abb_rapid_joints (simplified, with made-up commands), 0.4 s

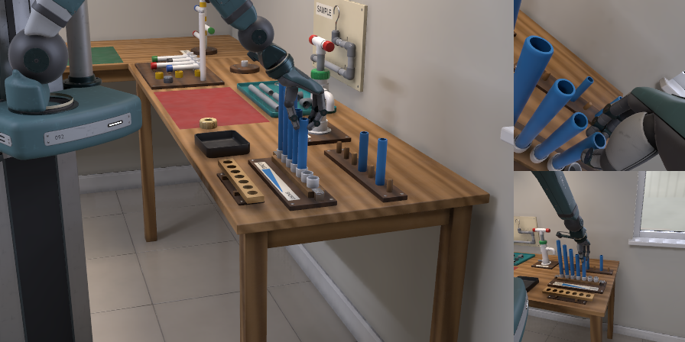R joints -55 28 113 2 2, 368 464 956, -2 1 -100, 60 80 0, 13, tips 15 31 124, 24 60 125, 7 59 125. Torso joints 652. Base. Camera 1358 -743 1408, -64 68 -34, 73 69 0
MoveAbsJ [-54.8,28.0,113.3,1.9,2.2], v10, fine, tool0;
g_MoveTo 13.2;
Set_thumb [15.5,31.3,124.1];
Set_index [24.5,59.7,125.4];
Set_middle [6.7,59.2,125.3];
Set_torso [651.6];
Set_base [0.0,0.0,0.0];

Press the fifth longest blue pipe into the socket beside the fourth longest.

MoveAbsJ [-55.2,28.1,113.4,1.4,0.2], v10, fine, tool0;
g_MoveTo 20.3;
Set_thumb [15.9,26.7,124.3];
Set_index [24.2,64.6,125.6];
Set_middle [6.4,63.8,125.3];
Set_base [0.1,0.0,0.0];
